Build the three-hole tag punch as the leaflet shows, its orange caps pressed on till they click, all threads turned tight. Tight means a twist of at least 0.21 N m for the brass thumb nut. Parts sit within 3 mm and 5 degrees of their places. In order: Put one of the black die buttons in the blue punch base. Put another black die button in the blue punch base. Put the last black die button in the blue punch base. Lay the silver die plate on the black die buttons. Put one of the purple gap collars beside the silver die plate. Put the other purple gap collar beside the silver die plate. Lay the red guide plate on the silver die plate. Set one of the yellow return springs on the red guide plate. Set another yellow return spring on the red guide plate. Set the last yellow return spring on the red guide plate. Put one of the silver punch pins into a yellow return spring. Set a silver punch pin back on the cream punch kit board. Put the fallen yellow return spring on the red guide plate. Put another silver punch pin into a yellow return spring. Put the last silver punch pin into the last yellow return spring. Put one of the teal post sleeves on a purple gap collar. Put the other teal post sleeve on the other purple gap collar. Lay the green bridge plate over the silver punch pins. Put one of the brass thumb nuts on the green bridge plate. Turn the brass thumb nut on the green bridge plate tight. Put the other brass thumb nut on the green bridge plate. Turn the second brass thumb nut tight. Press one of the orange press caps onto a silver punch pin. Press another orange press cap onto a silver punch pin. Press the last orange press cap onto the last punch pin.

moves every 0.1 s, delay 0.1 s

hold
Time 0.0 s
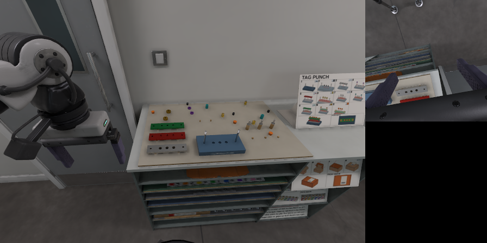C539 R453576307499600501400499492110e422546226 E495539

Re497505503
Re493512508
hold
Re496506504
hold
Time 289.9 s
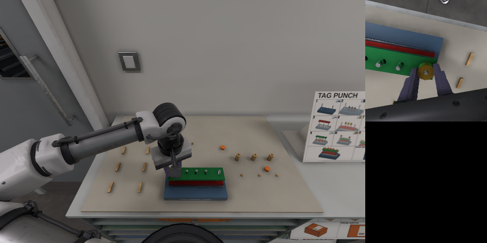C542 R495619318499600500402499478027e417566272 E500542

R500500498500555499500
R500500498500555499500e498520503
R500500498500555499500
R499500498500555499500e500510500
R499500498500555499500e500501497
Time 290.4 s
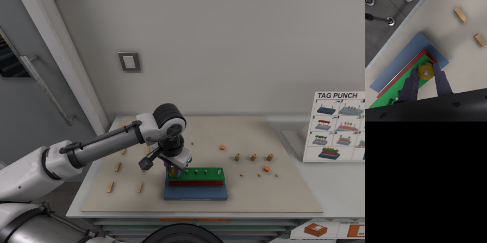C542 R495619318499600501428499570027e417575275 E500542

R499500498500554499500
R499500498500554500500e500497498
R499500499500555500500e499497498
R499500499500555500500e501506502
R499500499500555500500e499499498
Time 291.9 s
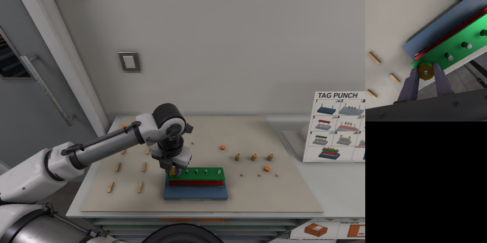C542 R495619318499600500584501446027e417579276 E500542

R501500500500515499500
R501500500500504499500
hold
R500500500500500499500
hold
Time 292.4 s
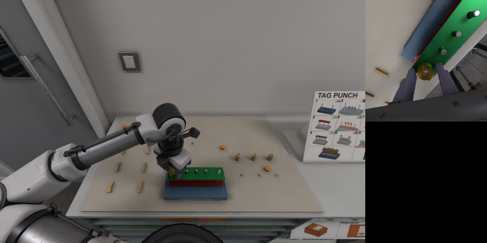C542 R495619318500600500575500434038e417581276 E500542

hold
hold
R500500500500477500500e499489496
R500500500500454500500
R500500500499444500500e500479494
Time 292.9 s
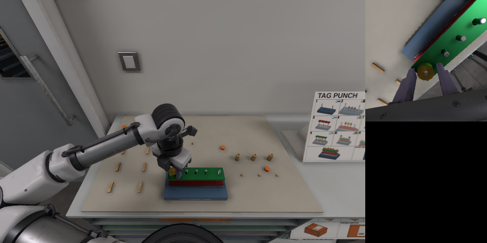C542 R495620318500600500593500462038e416578275 E500542

R500500501499444500500
R500499501500444501500e501478495
R500499500500444501500
R500500500500443500500e502478493
R500500500500443500500
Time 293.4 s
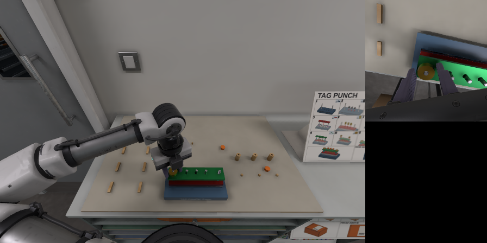C542 R495619318500600500580500560038e417566272 E500542

R499500500499444500500e503477493
R499500500499444500500
R500500500500444500500e506475493
R500500500500444501500
R500499500500444501500e504486497
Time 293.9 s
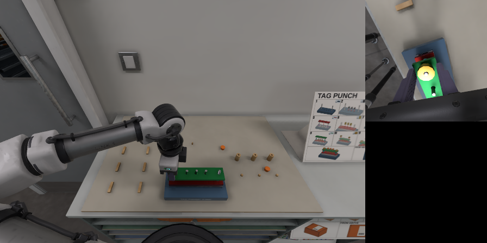C542 R495619318500600500489500599038e419554269 E500542

R500500500500443500500e501495498
R500500500500443500500e499501500
R500500500499444500500e500500501
R500500500499444500500e500502501
R500500500499444500500e500500500
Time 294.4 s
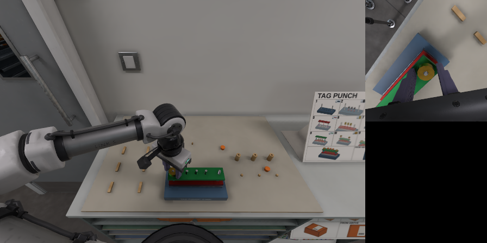C542 R495619318500600500409500541038e419553268 E500542

R500500500500444501500e499502501
R500500500500443501500e500500501
R500500500500444500500e499503500
R500500500500444500500e500500500
R500500500499444500500e502495499
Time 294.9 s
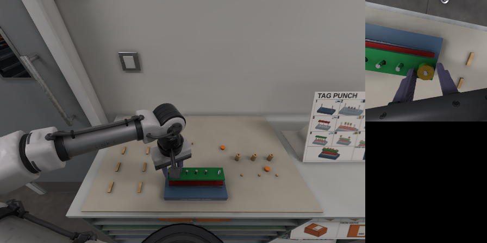C542 R495619318500600500418500443038e419553269 E500542

R500500500499447500462e500500500
R500500500500464500500
R500500500500484500500
hold
hold
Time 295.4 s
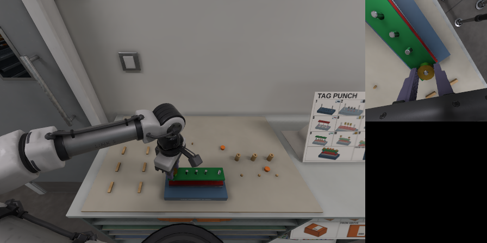C542 R495619318500600500459500409029e419553268 E500542

hold
hold
R500500500500521500500
R500500500500542500500
R500500500500551500500
R500500500500552500500
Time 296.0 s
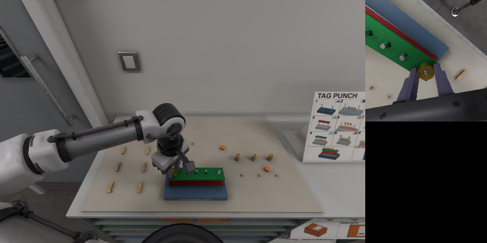C542 R495619318500600500421499438029e418559271 E500542

R500500500501552499500e497521504
R500500499501552499500
R500500499500552499500
R500500499500552500500
R500500500500552500500e498518505
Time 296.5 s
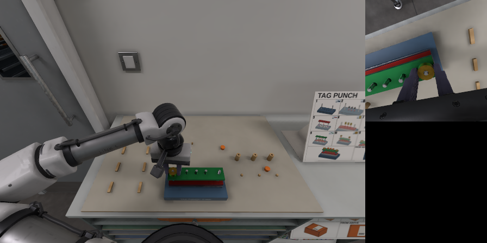C542 R495619318499600500404499529029e417571274 E500542

R500500500500552499500
R500500500500552499500e499513502
R499500500500552499500e499499497
R499500500500552499500e500499498
R499500500500551500500e499504500
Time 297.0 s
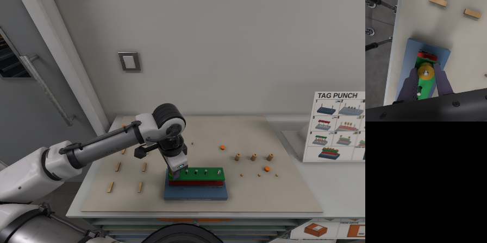C542 R495619318500600500468500595029e416575275 E500542

R499500500500551500500e500497499
R499500500500552499500e500501499
R499500500500552499500e500505500
R499500500501550500500e500496498
R499500500501540500500e500495498
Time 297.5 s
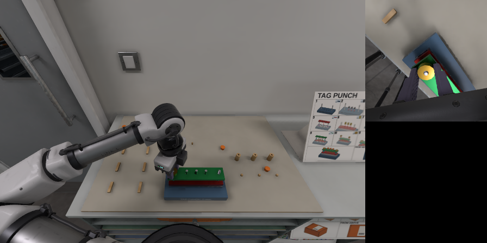C542 R495619318500600500558500581029e416575275 E500542

R500500500501530500500
R500500500500525500500
R500500500500524499500e500508501
R500500500500524499500e500501499
R500500500500524500500e499487496
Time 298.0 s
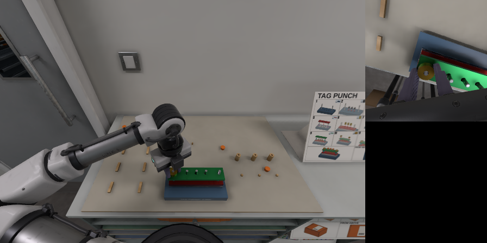C542 R495619318500600500590500544029e417577275 E500542

R500500500501523500500
R500500500500523500500e499501500
R500500500500524499500
R500500501500524499500
R500500501500524500500e500501501
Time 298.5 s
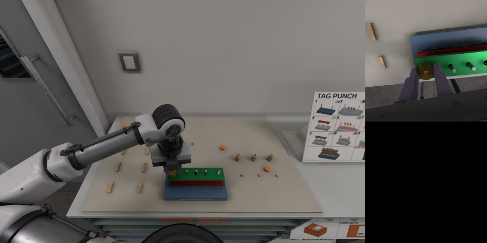C542 R495620318500600500600500502027e416578275 E500542

R500500501500523499500e500488496
R500500501500518499500
R500500500500498500500e501501501
hold
hold
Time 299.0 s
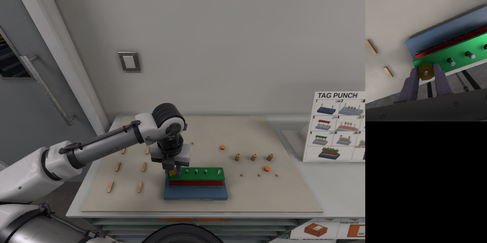C542 R495619318500600499599500486027e417575275 E500542

hold
hold
R500500500500499500513
hold
hold
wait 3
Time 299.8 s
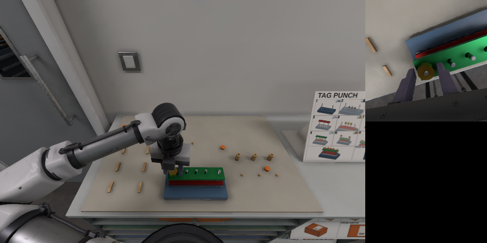C542 R495619318500600499599500487040e417575275 E500542

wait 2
R500494500
R499489501500499500510
R496485506500496500500
R493484513500492500500
R487489523500486500500
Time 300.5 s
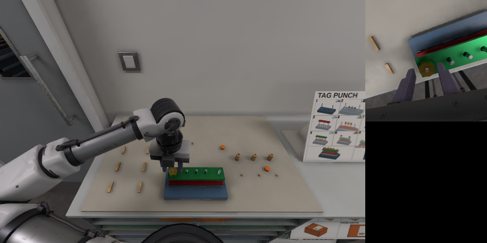C542 R494614320500600500600500491047e417572275 E500542

R483496532500481500500e502490502
R479504539500476501500
R476510543500473501500
R475513544500472500500
R474513545500472500500e504502512
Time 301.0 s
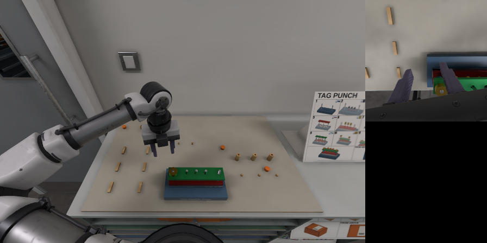C542 R484615339500600499595500531050e418571278 E500542

R475513545500472501500e505499514
R475513545501472502500e507499517
R475513546501472501500e508501519
R474513546501472501500
R474514545500472501500
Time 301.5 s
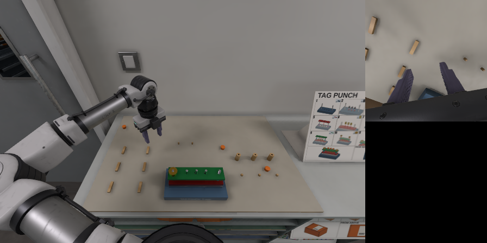C542 R470621363501600499567500574050e422571288 E500542

R475514545500471501500
R475514545501471501500e515503527
R476513545501472501500e516502525
R478514541501475501500
R481515535500478501500
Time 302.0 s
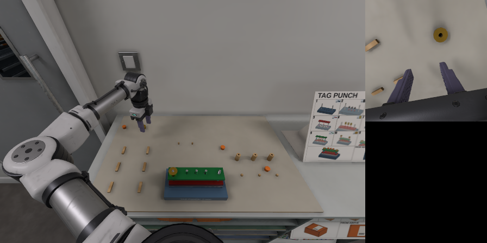C542 R457627386501600499521501598050e430574302 E500542

R486515525500484501500
R491514516501490501500
R496511508
R499507503
R500503501
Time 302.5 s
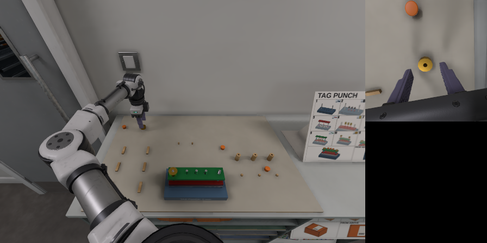C542 R452634396500600500501500600050e435578308 E500542

hold
hold
R500503499
R499506498
R499510498
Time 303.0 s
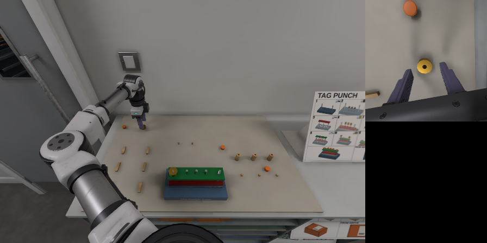C542 R452636396500600500501500600050e434579307 E500542

R499513498
R500512499
R500508500
R500504500
hold
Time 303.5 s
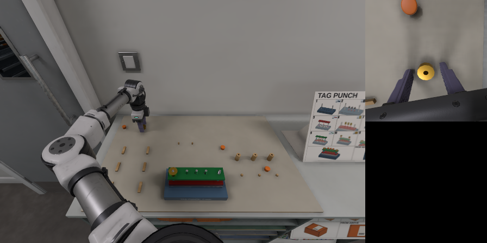C542 R451641396500600500501500600050e434582307 E500542

hold
R500500500500499500460
R500500500500499500460
R500500500500500500460
hold
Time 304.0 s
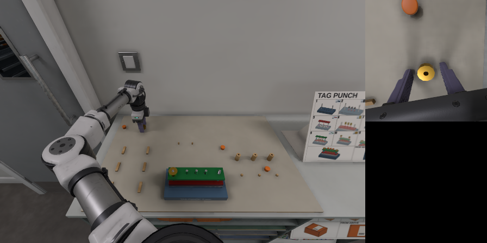C542 R451641396500600500500500600050e434582307 E500542

hold
R500500500500500500464
hold
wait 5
R501495499500499500500e500494499
R504490497500498500500e499490499
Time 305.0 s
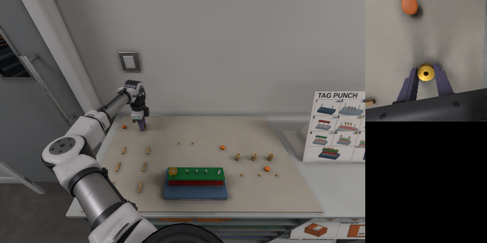C542 R451641396500600500500500600029e434581307 E500542

R510484491500493500500
R517481483500487500500
R526480475500480500500
R534482469500474500500
R539485465499471500500e490488484
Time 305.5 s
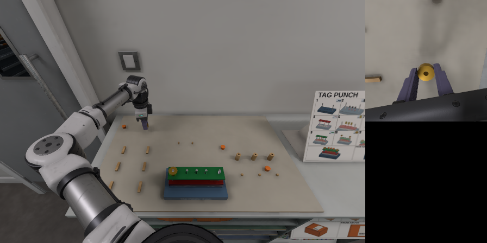C542 R460631387499600501477499597029e429575301 E500542

R541487462499470499500e492486486
R541487462499469499500e494485488
R541487462499469500500
R541487462500469500500
R542487462500469500500
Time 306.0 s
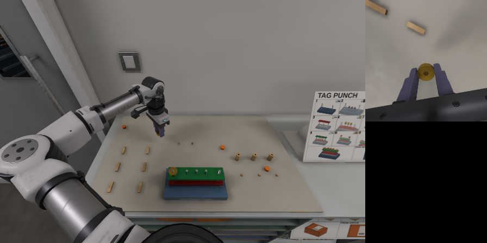C542 R482625367499600500429499570029e426568295 E500542

R541487463499469499500e503483499
R541487462499469499500
R541487462499469500500
R542487462500469500500
R542487463500469500500e513474507
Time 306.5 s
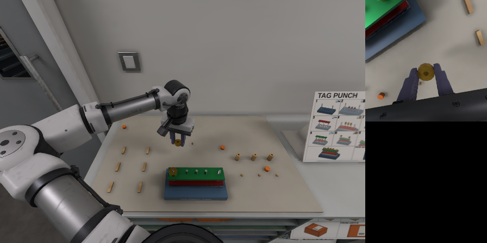C542 R503619347500600500402500521029e429559296 E500542

R542487463499469500500e515475510
R542486463499469499500e516489516
R541487463499470499500e516501522
R538491465500472500500e519502525
R533494470500475500500e521494521
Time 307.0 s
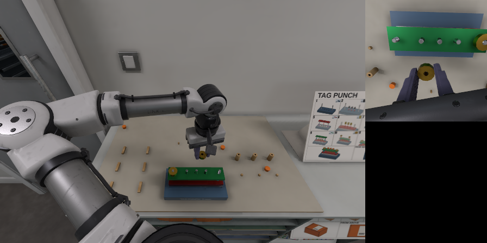C542 R525612327500600500406500465029e438552304 E500542

R525499478499481500500e517498518
R517503485499488499500e511509516
R509506493500494499500e505511510
R503506498e502506504
hold
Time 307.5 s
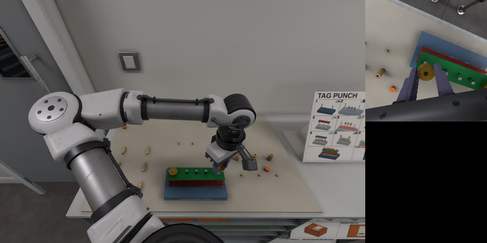C542 R534613318500600500418500443029e444554311 E500542

hold
R500500500
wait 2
R500501500
R500502500
R501503500
R501504500
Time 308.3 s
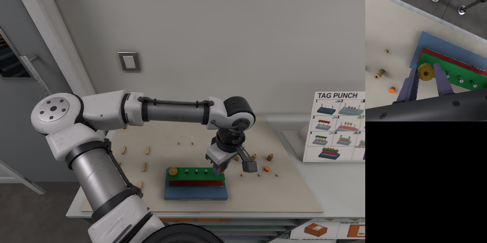C542 R534615318500600500418500443029e444555311 E500542

R500505500
R499505500
R500505500
R500505500
R500505500
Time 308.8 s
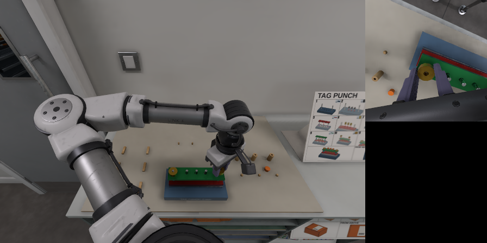C542 R534618318500600500418500443029e444556312 E500542

R500504500
R500502500
R500500500
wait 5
R500500500500523500500
R500500500500546500500
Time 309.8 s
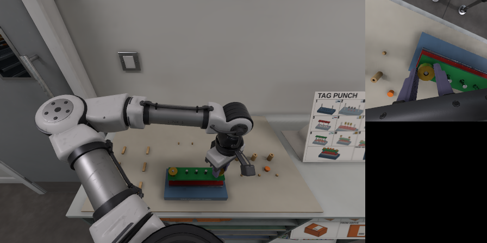C542 R534618318500600500416500446029e444558312 E500542

R500500500500555500500e500520507
R500500500500556499500
R500500500500556499500
R500500500500556499500
R501500500500556499500e502518505
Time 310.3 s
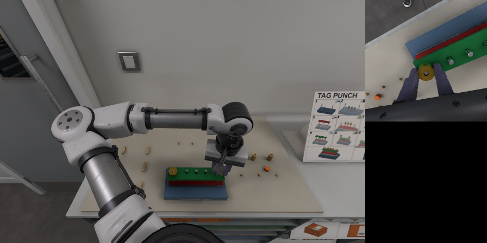C542 R534618318500600500409500542029e444569316 E500542

R501500500500556499500
R500500500500556499500
R500500500500556499500e498502499
R500500500500556499500e499495498
R500500500500556499500
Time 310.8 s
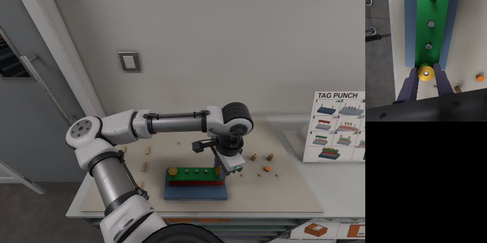C542 R534618318500600500490500599029e445573317 E500542

R500500500499556499500e501501500
R500500500499556499500e500497499
R500500500500556499500e500499499
R500500500500556499500e501495499
R500500500500556499500
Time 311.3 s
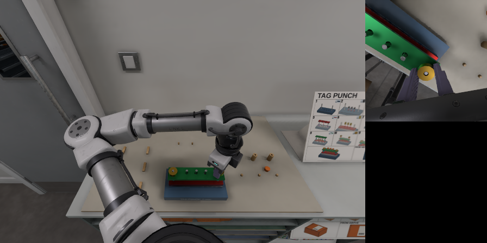C542 R534618318500600500580500560029e445574317 E500542

R501500500500556499500e502506502
R501500501500557499500e500495499
R501500500500557498500
R501500500500556498500e500506500
R501500500500556498500e499496498
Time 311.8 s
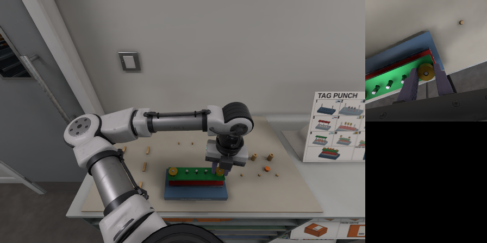C542 R534619318499600500592500462029e445575318 E500542

R501500500500556498500e500500499
R501500500500553499510
R501500500500535499509
R501500500500516499500e499505500
hold
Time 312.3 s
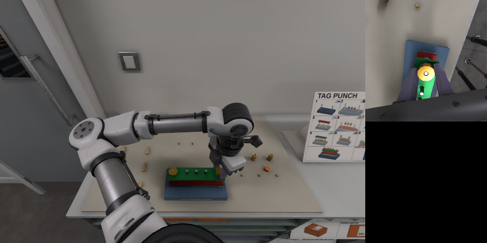C542 R534619318500600500534500406029e446578318 E500542

hold
hold
hold
hold
hold
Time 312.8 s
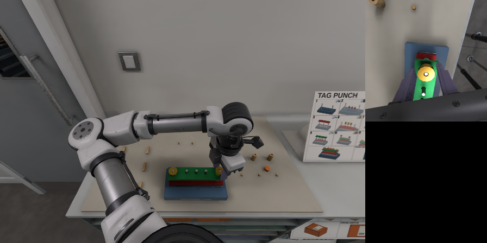C542 R535618318500600500533500406038e445577318 E500542

R500500500500478500500
R499500500500456501500e497486497
R499500500500447501500e496479495
R499500500500447500500
R499499500500447500500e497482494
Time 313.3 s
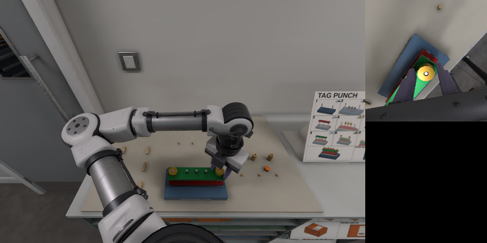C542 R534618318500600500586500449038e444571316 E500542

R499499500499446500500
R500500500500446501500e499479495
R500500500500446501500
R500500500500446501500e500478494
R500500500500446500500
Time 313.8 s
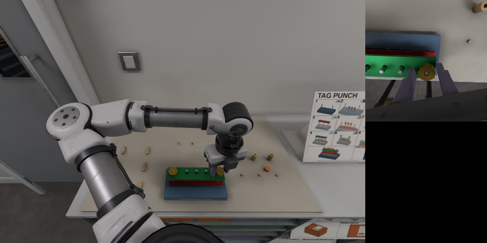C542 R534618318500600500590500544038e444560313 E500542

R500500500500447500500e500478492
R500500500500447500500
R500499500500446501500e501493498
R500500500500446501500
R500500501500446500500e501501500
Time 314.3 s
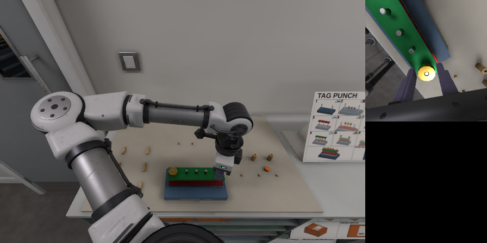C542 R534618318500600500513500599038e444553311 E500542

R500500500500446500500e498500499
R500500500500447500500e500496498
R500500500500447501500e501500501
R500500500500446501500
R500500500500446500500e499504501
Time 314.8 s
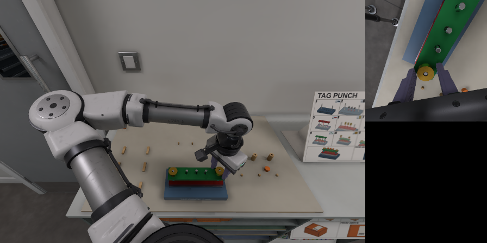C542 R534618318500600500424500565038e444552310 E500542

R500500500500446500500
R500500500499446500500e499505501
R500500500500446501500e501500501
R500500500500447500500e500502500
R500500500500447500500e500499499
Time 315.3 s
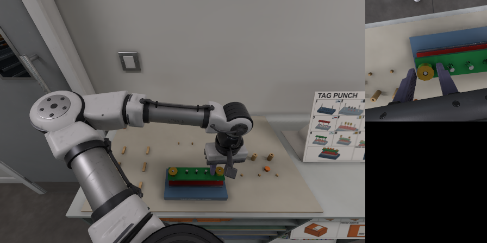C542 R534618318500600500404500473038e444553311 E500542

R500500500500446500500e500498499
R500500500500446501500e501500501
R500500500500449501462
R500500500500466500500
R500500500500488500500
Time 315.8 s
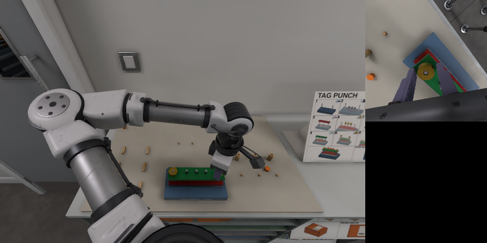C542 R534618318500600500460500408038e444551310 E500542

R500500500500518500500
R500500500500541499500
R500500500500552499500
R500500500500554500500
R500500499500554500500e500520507
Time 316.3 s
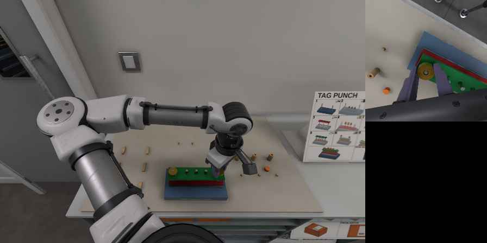C542 R534618318500600500412500453029e444560313 E500542

R500500499500553499500
R500500499500553499500
R500500499500554499500e501519505
R499500499500554500500
R499500499500554500500
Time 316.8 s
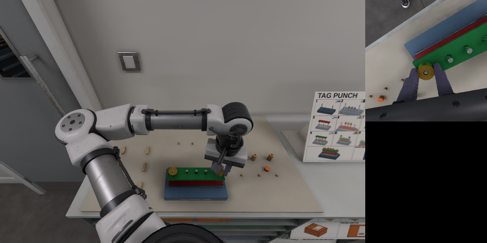C542 R534619318500600501412500547029e444570316 E500542

R499500499499554500500
R499500499499554499500e500511501
R499500500500553499500e499497498
R499500500500553500500e498497499
R498500500500554500500e501501500
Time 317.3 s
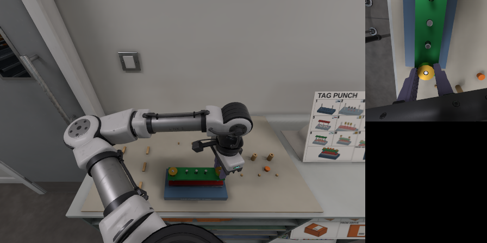C542 R534619318500600500491500600029e445575317 E500542

R498500500500554500500e500497499
R498500500500553500500e498499499
R499500501500553500500e500504501
R499500501500554500500e498495499
R499500501500554499500
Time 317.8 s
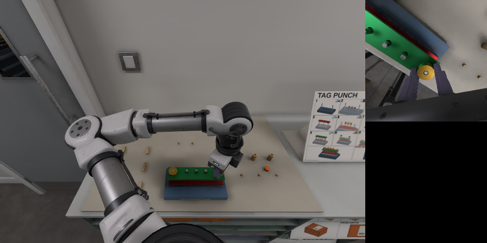C542 R534618318500600499578500562029e445574317 E500542

R499500501501553499500e501504500
R499500501501553499500e499496498
R499500501501554499500e498497498
R499500501500554499500e501504500
R500500501500553499500e500497499
